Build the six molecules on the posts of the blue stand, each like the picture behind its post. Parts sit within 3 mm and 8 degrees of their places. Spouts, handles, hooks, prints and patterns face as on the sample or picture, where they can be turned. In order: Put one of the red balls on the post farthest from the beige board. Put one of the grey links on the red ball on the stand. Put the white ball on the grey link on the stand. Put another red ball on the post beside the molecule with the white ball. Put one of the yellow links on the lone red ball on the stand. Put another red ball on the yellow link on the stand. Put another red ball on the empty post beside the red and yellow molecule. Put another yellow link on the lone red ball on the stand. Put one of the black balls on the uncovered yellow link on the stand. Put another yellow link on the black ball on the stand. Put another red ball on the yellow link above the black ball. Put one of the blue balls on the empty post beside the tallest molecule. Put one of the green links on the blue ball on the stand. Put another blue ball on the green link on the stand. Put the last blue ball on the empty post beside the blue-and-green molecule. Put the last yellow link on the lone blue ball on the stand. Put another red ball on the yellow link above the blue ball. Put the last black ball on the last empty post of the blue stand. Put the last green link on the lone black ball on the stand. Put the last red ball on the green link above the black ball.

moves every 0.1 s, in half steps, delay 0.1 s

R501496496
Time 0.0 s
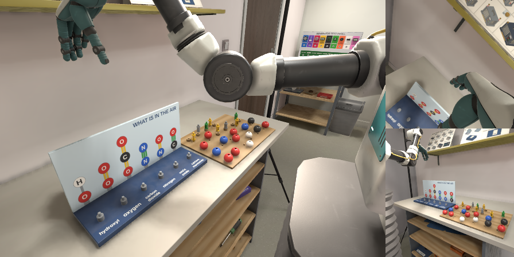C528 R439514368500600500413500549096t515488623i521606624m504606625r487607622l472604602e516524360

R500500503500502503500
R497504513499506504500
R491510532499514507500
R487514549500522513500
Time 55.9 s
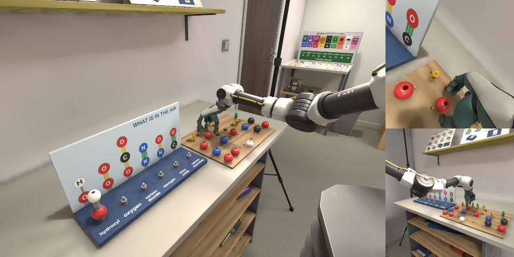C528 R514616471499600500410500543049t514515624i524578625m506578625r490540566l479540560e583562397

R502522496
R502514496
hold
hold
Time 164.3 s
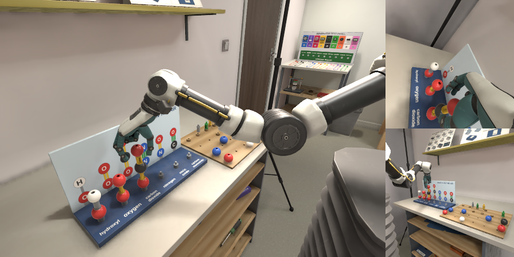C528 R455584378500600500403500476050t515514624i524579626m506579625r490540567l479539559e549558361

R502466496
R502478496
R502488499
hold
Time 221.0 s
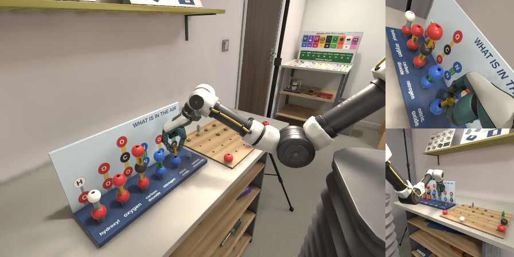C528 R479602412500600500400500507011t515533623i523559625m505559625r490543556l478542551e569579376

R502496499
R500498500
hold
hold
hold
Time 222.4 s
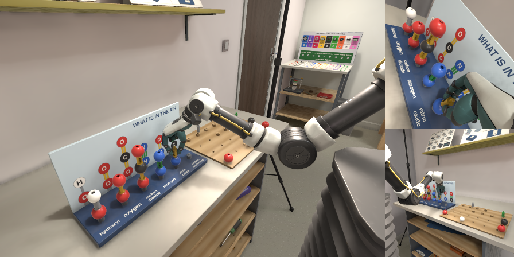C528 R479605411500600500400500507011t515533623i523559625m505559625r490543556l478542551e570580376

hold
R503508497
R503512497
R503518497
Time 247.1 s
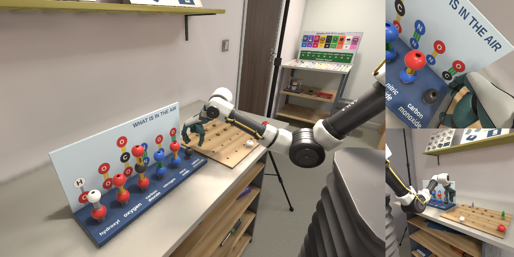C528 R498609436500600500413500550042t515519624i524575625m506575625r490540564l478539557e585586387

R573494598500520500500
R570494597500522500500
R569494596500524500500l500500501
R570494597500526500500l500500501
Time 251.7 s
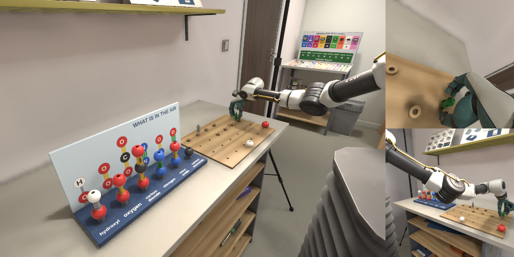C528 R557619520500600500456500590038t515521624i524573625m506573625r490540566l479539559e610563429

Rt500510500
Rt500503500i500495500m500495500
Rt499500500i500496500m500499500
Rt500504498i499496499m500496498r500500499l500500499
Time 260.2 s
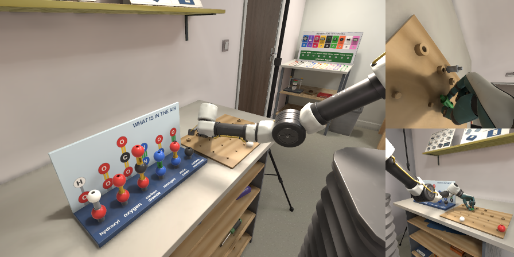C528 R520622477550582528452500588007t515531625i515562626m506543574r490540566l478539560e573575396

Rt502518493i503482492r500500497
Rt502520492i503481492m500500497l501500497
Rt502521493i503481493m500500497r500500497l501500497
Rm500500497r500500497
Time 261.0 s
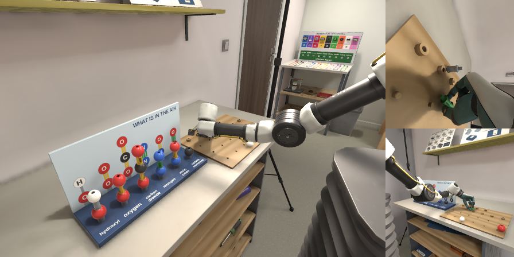C528 R520622477550582528452500588005t515533624i515561625m506544569r490540561l479539555e573575396

R496464485496498508500
R495462481492494515500m500500497r500501498l500501498
R494462477486492524500
R490462475483490530500
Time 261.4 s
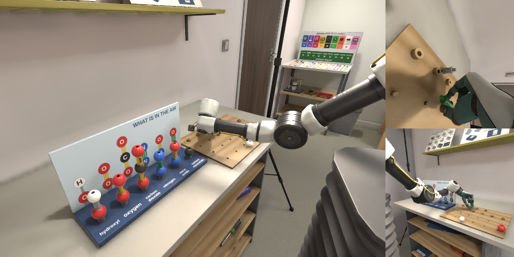C528 R519617475546585526450500587005t515533624i518561626m506544565r490541558l479540553e576577396

R487466469480490532500m500501498r499501499l500501499
R486468467479490531500
R486472465477490532500
R483472464477488532500t504520493r500502499l500501499
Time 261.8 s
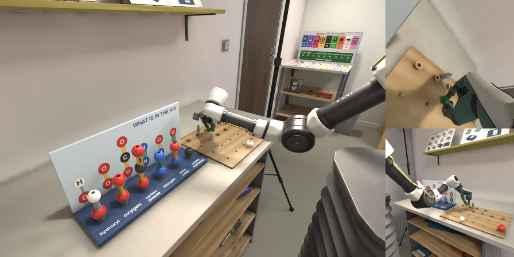C528 R516612469526595518445500583005t514533624i518561626m506545563r490542557l478541551e583581397

R486476465477488532500
R483476464477488532500
R483478464474490532500
R482480463473490530500
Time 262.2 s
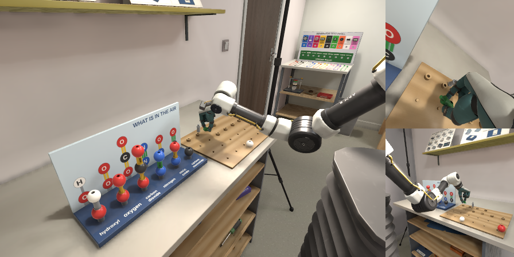C528 R512608462504600504438500579005t515533624i518561626m506545563r490543556l478542551e590583400

R483480464475488529500
R485482463475488529500
R482482463473488530500t505520493
R482486463472490529500
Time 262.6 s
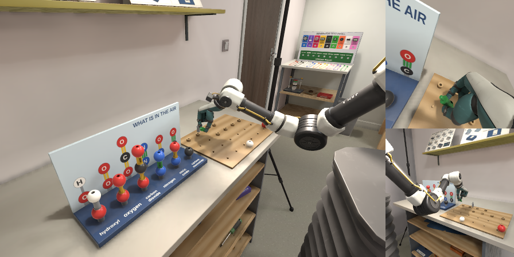C528 R508604455485598486432500574005t515533624i518561626m506545563r490543556l478542550e597583404

R482486463472490529500
R482488463472488529500
R482488463470488527500
R481490464470488527500
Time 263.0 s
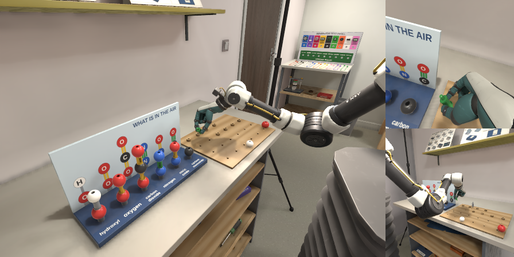C528 R503602447469589467427500569005t517533624i518561625m506545563r490543556l478542550e604583408

R479490463469490526500
R479494463469490526500
R479494463469488526500
R479496463471488524500
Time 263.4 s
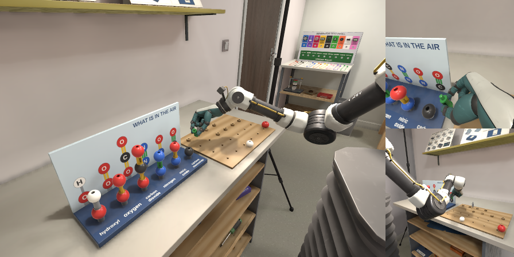C528 R499600439458574447422500563005t517533624i518561625m506545563r490543556l478542550e608582411

R479498463469490523500
R479500463471490521500
R483504470476492518500
R487506475480494514500
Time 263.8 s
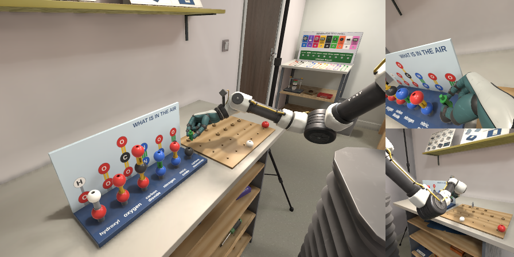C528 R494600432452554431418500557005t517533624i518561625m506545563r490543556l478542550e608582411

R492510481486496509500
R494512484
R498510491497498503500
hold
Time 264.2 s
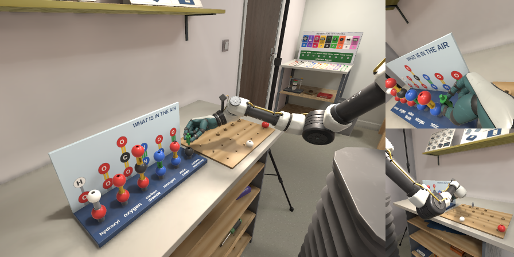C528 R492602428451544425416500554005t517533624i518561625m506545563r490543556l478542550e606582410

R500498497500500500500
hold
hold
hold
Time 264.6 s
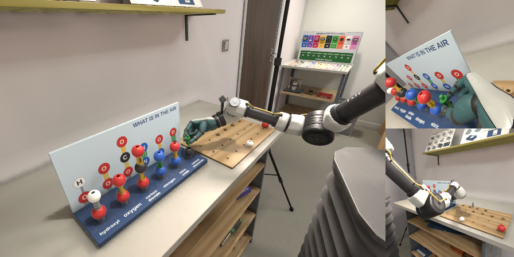C528 R492603428451543424416500554005t517533624i518561625m506545563r490543556l478542550e606582409

R504504499
R506510501
R506512501
R502510499
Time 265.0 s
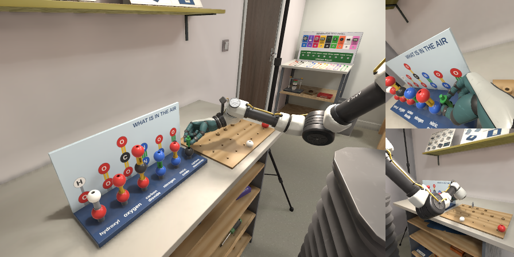C528 R492604428451543424416500554005t517533624i518561625m506545563r490543556l478542550e606582409

R500510497
R500508497
hold
hold
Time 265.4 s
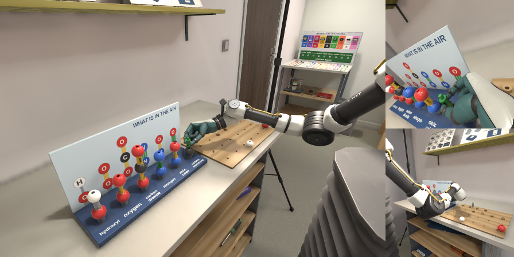C528 R492606428451543424416499554005t519533624i518560625m506545563r490543556l478542550e605582409

hold
hold
R503508497
R503512497
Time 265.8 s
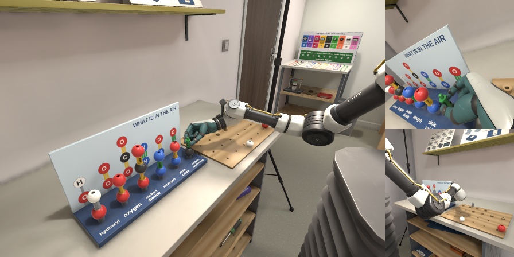C528 R492606428451543424416499554005t519533624i518560625m506545563r490543556l478542550e605582409

R503514497
R503514497
hold
Rt498520493
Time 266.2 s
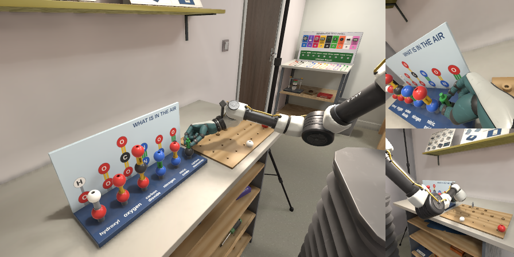C528 R492607428451543424416499554005t520533624i518561625m506545563r490543556l478542550e605582409

hold
hold
R503508497
R503512497
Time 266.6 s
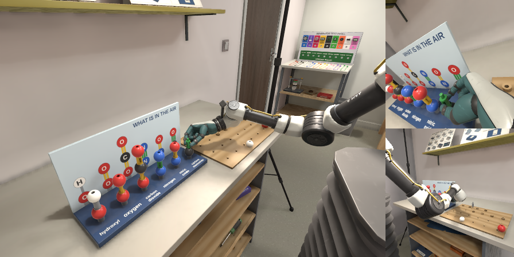C528 R492607428451543424416499554005t520533624i518561625m506545563r490543556l478542550e605582409

R502514496
R502516496
hold
Rt497520493
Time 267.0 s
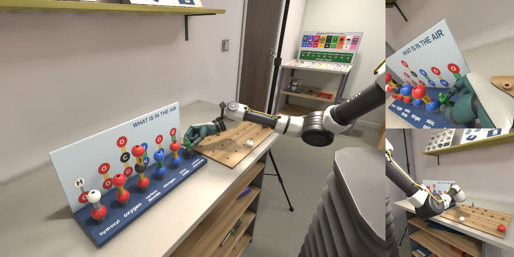C528 R492609428451543424416499554005t520533624i518560625m506545563r490543556l478542550e604583408

R503506497
R503500497
hold
R502500499
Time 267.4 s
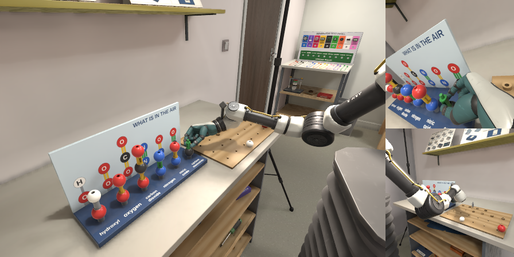C528 R492608428451543424416499554005t519533624i518561625m506545563r490543556l478542550e605583408

hold
hold
R500496497500500500500
hold
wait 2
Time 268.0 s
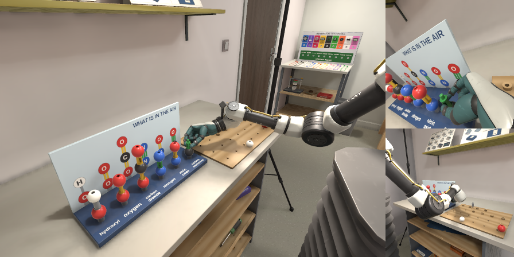C528 R492608428451543424416500554005t518533624i518561625m506545563r490543556l478542550e605583408

R500496497
hold
hold
hold
hold
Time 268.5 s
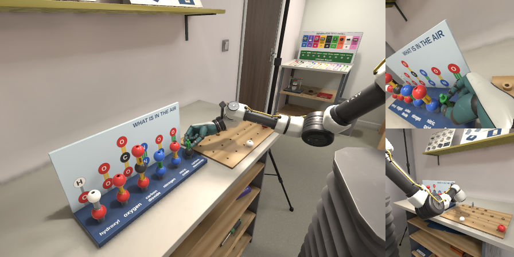C528 R492608428451543424416500554005t518533624i518561625m506545563r490543556l478542550e605583408

R502498499t499510497i500490497
R502500499t501500500i500499500
R503502497t500498500i500502500
Rt500496500i501504500
Rt499491500i500509500m500499503r500499502l500499501
Rt498491500i499510500m500499507r500496504l501498505
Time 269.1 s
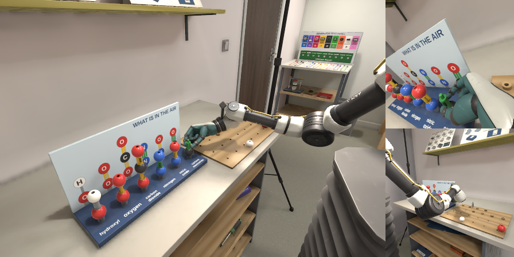C528 R492609428451543424416500554009t518530624i518563626m506545563r490543556l478542550e605583408

Rt498494500i498506500m500499509r500499505l500499504
Rt498498500r500499503l501499506
Rm500500505r500501504
Ri499500500l501499504
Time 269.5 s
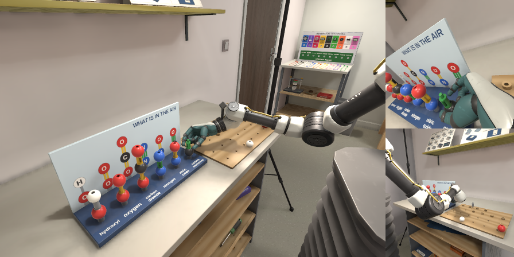C528 R492609428451543424416500554021t516522625i516572626m506543571r490541560l478540555e605583408

Rr500501503
R502494499r500500502
R502490499
R502486499m500500501r500499501
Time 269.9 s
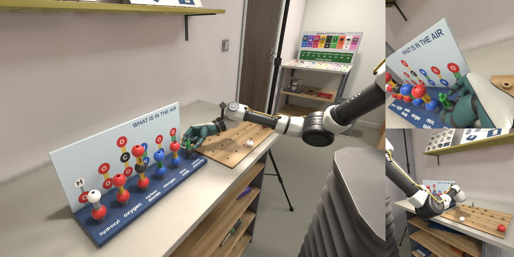C528 R492609428451543424416500554021t515522625i515572626m506543574r490542564l479539559e605583408

R500480497r500499501
R500472497
R500466497r500499501
R503464497
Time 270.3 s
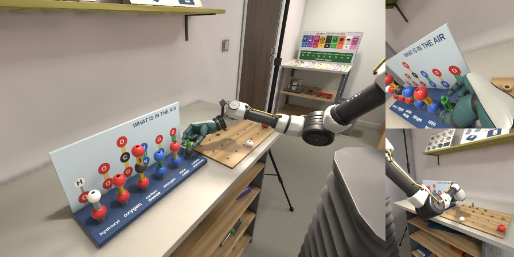C528 R492606428451543424416500554021t515522625i515572626m507543574r490541565l479539559e605582409

R506466498505500496500
R507466499511500494500
R508468501518500487500
R513472503526500484500
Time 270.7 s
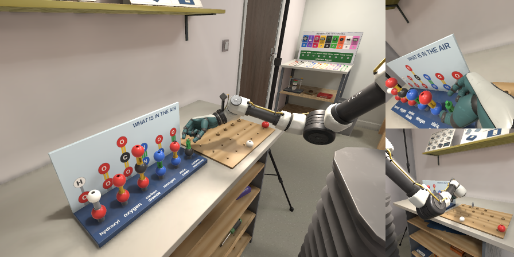C528 R493600428452546425416500554021t515522625i515572626m507543574r490540566l479539559e607582410

R515474503530500480500
R518478506533500480500
R521480506535500479500
R522486508535498479500
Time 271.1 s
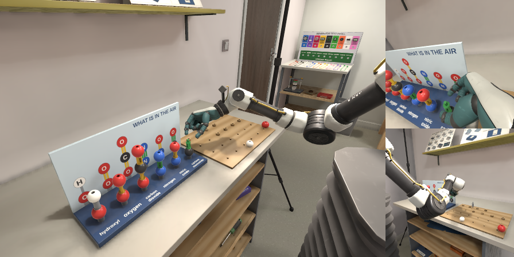C528 R496596430459565436416500554021t515522625i515572626m507543574r490540566l479539559e607582410

R521488506533498478500
R521492506533500478500
R522494505536500478500
R524498506536500478500
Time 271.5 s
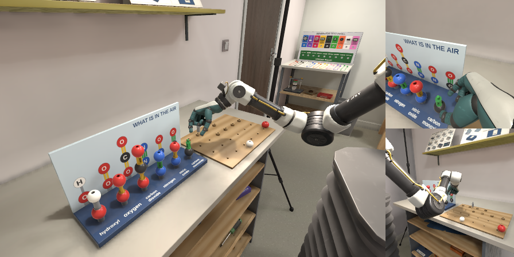C528 R500595432470583453416500554021t515522625i515572626m507543574r490540566l479539559e604583408

R522498505536500478500
R521500506533500478500
R521500506533500478500
R521502506533500478500
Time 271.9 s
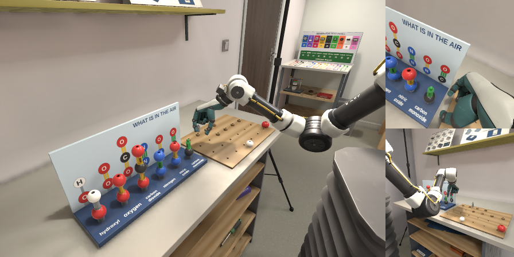C528 R505596435483595474416500554021t515522625i515572626m507543574r490540566l479539559e599585403

R518502503530500480500
R515502503526500484500
R511500501518500487500
R510500500514500491500
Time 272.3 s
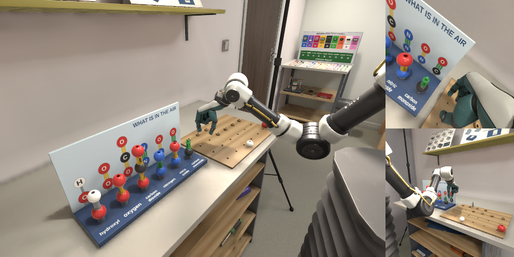C528 R509597437496600493416500554021t515522625i515572626m507543574r490540566l479539559e594587395

R507498499509500495500
hold
hold
R500498497
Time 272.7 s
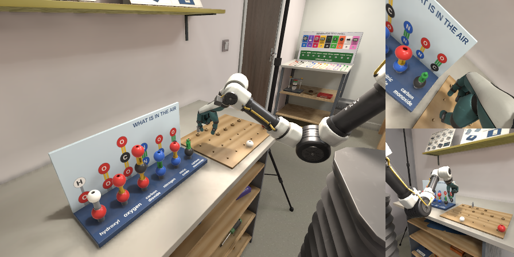C528 R511597438500600500416500554021t515522625i515572626m507543574r490540566l479539559e593588393

hold
hold
hold
hold
R499498498
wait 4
Rt500497501i500505501m499500504
Rt500486501i501513501m499505522
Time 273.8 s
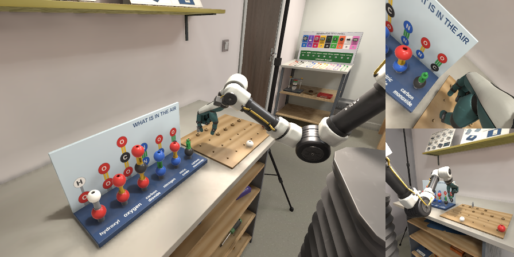C528 R510598438500600500416500554021t515522625i515572626m507543574r490540566l479539559e593588393

Rt500475500i503525500m497528543
Rt500472498i507527498m499552545
Rt500478497i506518498m500551528
Ri506510498m503534508
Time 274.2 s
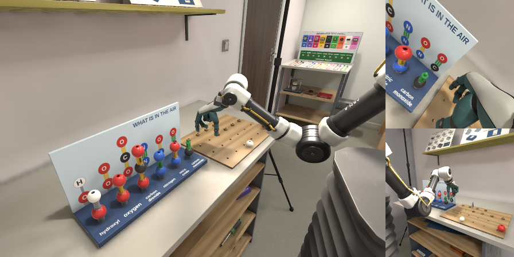C528 R510598438500600500416500554067t515500625i518596626m503567617r490540566l479539559e593588393

Ri503504499m502519500
hold
hold
Rm500501500
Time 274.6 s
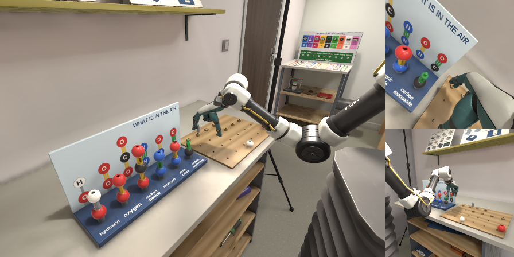C528 R510598438500600500416500554096t515488623i524606624m506605625r490540566l479539559e593588393

R504496499t500510501i500495501m500494500
R512496505t500517501i500488501m500488500
R523496512t500516501i500487501m500488500
R540498526500508500500t500513500i500488500m500488500
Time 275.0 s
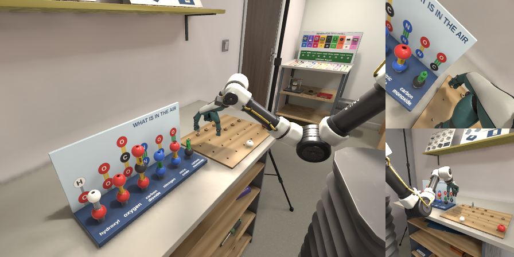C528 R511598439500600500416500554083t515500624i524597626m506598625r490540566l479539559e594588393

R555500538500518500500t500513500i500489500m500488500
R567502546500530500500t500507500i500489500m500488500
R568502548500536500500t500507500i500490500m500489500
R564504546500538500500t500506500i500499500m500499500
